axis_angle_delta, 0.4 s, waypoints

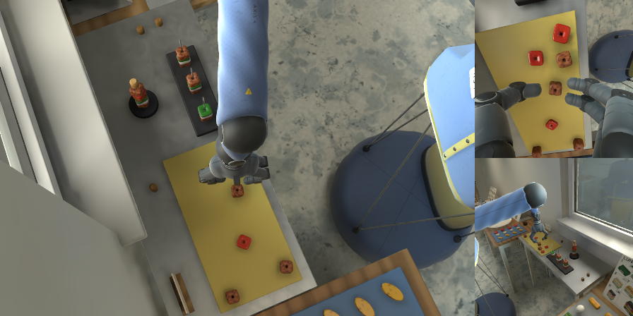R 675 7 71, 0 -1 -100, -100 1 0, 41, tips 0 -32 158, 15 31 160, -15 31 161. Base. Camera 717 325 1342, -4 -28 -96, -99 15 0

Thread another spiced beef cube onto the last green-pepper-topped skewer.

position: -0.6 2.5 -1.9; rotation: 0.87 -0.31 -0.38 0.6; gripper: 4.1; thumb: 0.0 0.0 0.0; index: 0.0 0.0 0.0; middle: 0.0 0.0 0.0
base: 0.0 0.0 0.1
